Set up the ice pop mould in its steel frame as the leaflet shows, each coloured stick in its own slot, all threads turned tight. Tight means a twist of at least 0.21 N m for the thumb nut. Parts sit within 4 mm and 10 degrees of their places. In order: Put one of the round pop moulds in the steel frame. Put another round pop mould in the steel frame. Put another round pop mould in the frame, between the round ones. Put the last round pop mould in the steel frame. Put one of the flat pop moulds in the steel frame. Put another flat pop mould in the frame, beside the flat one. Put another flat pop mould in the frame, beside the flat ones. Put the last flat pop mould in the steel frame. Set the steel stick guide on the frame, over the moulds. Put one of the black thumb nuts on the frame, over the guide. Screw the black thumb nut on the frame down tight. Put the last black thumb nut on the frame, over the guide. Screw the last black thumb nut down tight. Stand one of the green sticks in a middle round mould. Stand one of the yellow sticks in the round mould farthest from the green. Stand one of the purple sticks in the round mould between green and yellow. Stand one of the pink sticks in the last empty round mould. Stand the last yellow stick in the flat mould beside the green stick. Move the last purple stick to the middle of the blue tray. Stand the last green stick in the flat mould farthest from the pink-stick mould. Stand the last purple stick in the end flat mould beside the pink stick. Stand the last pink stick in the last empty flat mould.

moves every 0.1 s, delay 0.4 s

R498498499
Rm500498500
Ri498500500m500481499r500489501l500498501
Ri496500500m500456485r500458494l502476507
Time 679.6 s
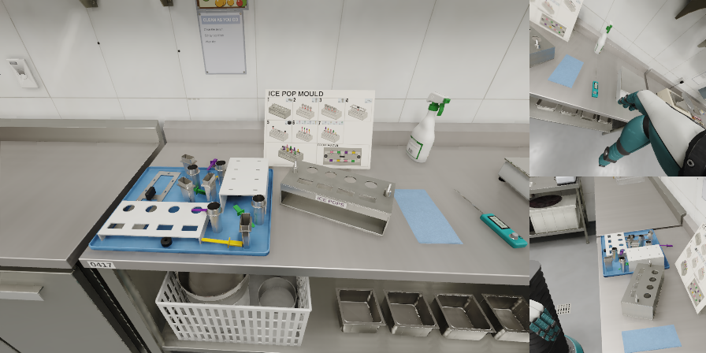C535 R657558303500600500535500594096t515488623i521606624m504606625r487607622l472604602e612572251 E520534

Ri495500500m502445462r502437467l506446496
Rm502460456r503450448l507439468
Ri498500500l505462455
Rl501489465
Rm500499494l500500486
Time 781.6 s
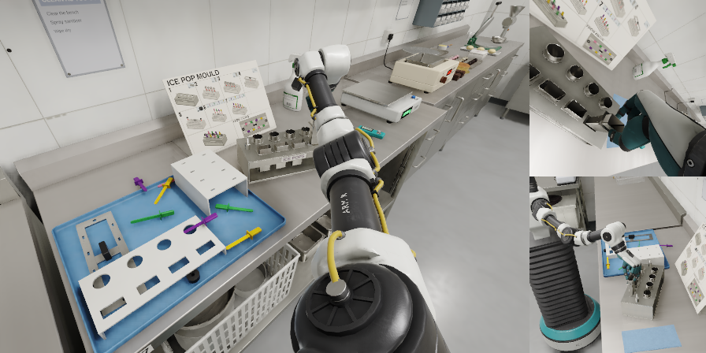C539 R545596445528596501467508594010t515530623i515564625m506545562r490543556l478542551e541569345 E443538

R500518496t500509498
R500509496t500504499i501496499
R500502496500500500500t500499500i500501500
R500499496t500498500i500503500
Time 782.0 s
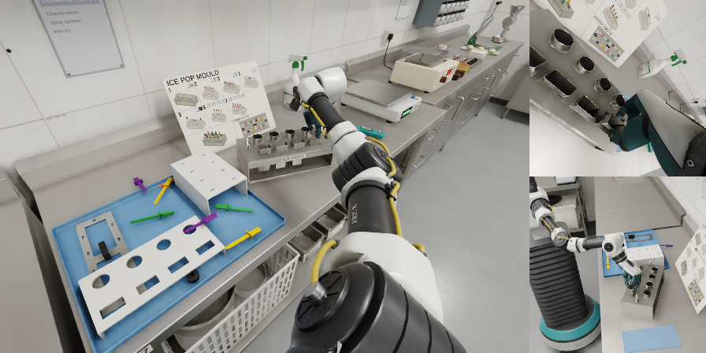C539 R544609445527596502466508594010t515530623i515564625m506545562r490543556l478542551e547572342 E443538

Rt500497500i500503500
hold
Ri500502500m500499502r500499502l500499501
Rt501498500m500499507r500498504l501498503
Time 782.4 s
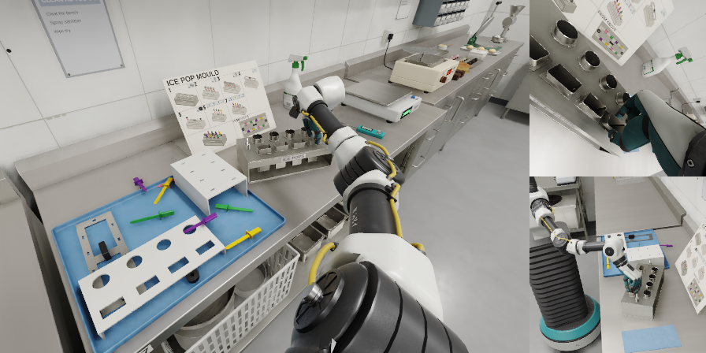C539 R544612445527596501466508594013t515528624i515566625m506545562r490543556l478542551e547573342 E443538

Ri500502500m500499508r500497505l501498506
Rm500499507r500499506l500500504
Rm500500505l500499502
Rt500499501m500500502r500501503l500500502
Rm500500502r500500502
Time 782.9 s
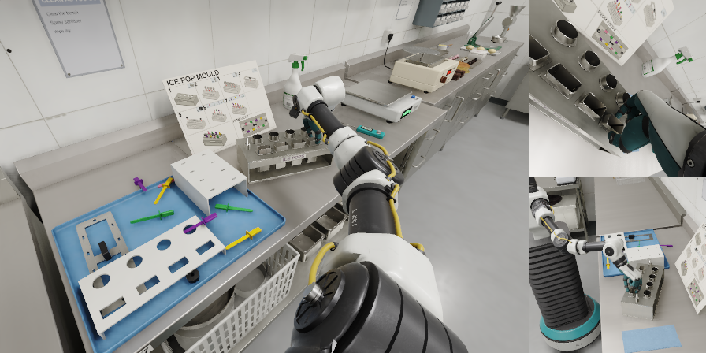C539 R545612445527596501466508594016t515526624i515569625m506544567r490541559l478540553e547573342 E443538

Rr500500502
Rl501500501
R500495497
R500485497
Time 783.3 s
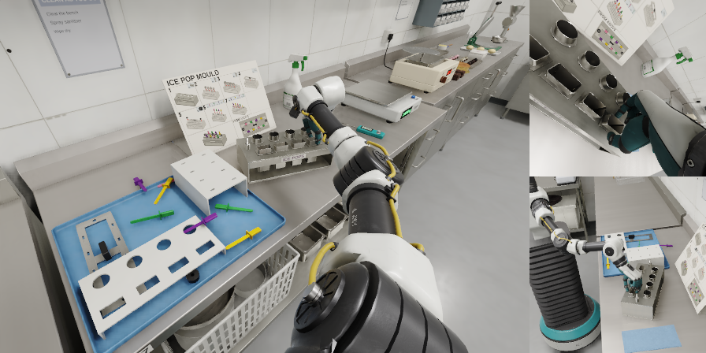C539 R545612445527596501466508594018t515524624i515570625m506543573r490541565l478540558e547573342 E443538

R499473497t500491500i500508500l500499501
R499462497t500487500i500512500
R498456497m500500501
R492454494
R482457491500499501500
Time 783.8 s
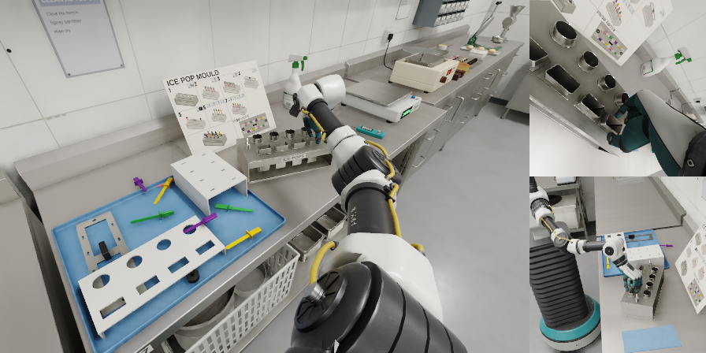C539 R545609445527596501466508594018t515524625i515570625m506543574r490541566l479540559e546572343 E443538

R466474488500497502500
R452493485499496503500
R445505484498496503500
R445505485499496504500
